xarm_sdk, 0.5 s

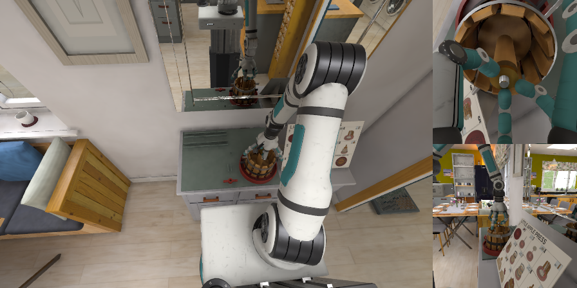R 492 -116 188, 1 -1 -100, 96 -27 1, 28, tips 0 -24 132, 94 -31 143, 13 17 133, -13 17 133, -94 -31 143. Base. Camera 13 180 1017, 55 -5 -83, -9 -100 0
arm.set_servo_cartesian([491.8, -115.6, 187.9, 179.4, 0.4, 74.0])
arm.set_gripper_position(151)
arm.move_thumb(0.0, -23.5, 132.4)
arm.move_index(93.5, -30.8, 142.8)
arm.move_middle(12.7, 16.9, 132.6)
arm.move_ring(-12.7, 17.4, 132.7)
arm.move_little(-93.7, -30.7, 142.7)
base.move(0.0, 0.0, 0.0)

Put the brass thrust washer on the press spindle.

arm.set_servo_cartesian([491.8, -115.7, 174.9, 179.5, 0.4, 74.0])
arm.set_gripper_position(71)
arm.move_thumb(0.0, -20.8, 131.0)
arm.move_index(93.2, -30.7, 143.0)
arm.move_middle(10.9, 14.6, 130.4)
arm.move_ring(-10.9, 14.9, 131.2)
arm.move_little(-93.3, -30.6, 142.9)
base.move(-0.1, 0.1, 0.0)
